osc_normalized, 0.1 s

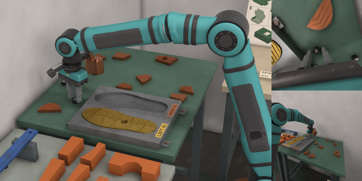R 787 136 25, 0 0 -100, 98 -21 0, 34. Camera -87 1304 930, 40 -76 -52, -89 -46 -1

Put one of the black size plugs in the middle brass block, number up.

[0.000, 0.000, 0.000, 0.000, 0.000, 0.004, 1.00]
